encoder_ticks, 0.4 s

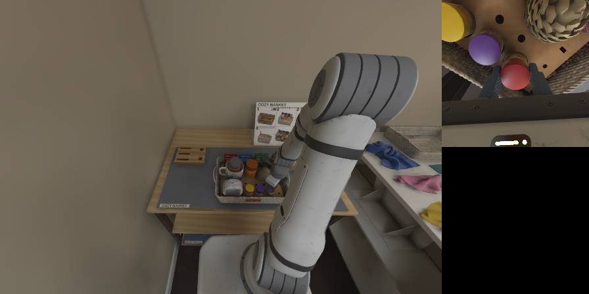R joints 20 18 140 -1 21 -61, 373 -112 98, 0 0 -100, 67 -74 0, 41. Torso joints 553. Base. Camera 5 147 748, 71 -2 -70, -3 -100 0
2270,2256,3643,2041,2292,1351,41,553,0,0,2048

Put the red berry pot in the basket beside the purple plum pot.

2270,2277,3646,2040,2268,1352,31,553,0,0,2048
